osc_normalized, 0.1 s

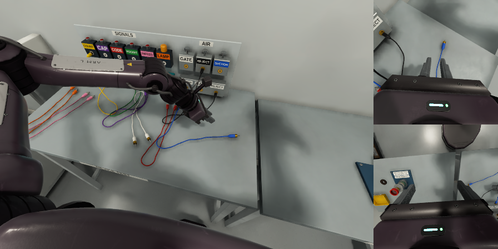R 343 -384 381, 0 0 -100, 0 100 0, 110. L 529 26 127, 30 -57 -77, -88 -47 0, 23. Base. Head 14 52. Camera 127 18 582, 60 15 -79, 24 -97 0

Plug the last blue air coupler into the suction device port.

[0.000, 0.000, 0.000, 0.000, 0.000, 0.000, -1.00, 0.002, -0.102, -0.084, 0.005, 0.001, -0.078, 0.58, 0.000, 0.000, 0.000, 0.000, 0.000]
